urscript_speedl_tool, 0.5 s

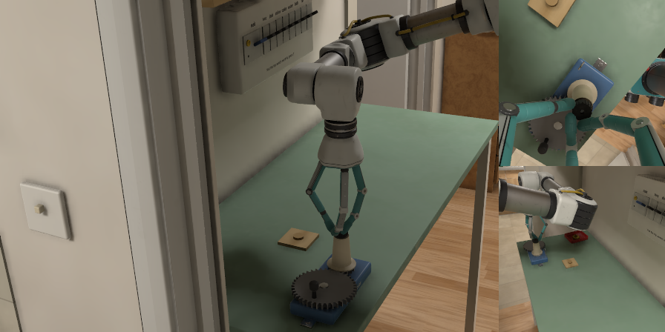R 137 722 1260, 0 100 0, 92 0 -40, 22, tips 0 -17 198, -16 9 189, -15 -8 196. Base. Camera 844, -2 42 91, 100 6 0

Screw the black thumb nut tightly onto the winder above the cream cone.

speedl(in_tool([0.000, 0.000, 0.000, 0.00, 0.00, 0.00]), a=5)
rq_move(202)
set_thumb([0.000, -0.022, 0.004])
set_index([0.060, 0.004, 0.020])
set_middle([-0.016, 0.035, 0.009])
set_base([0.000, 0.000, 0.000])
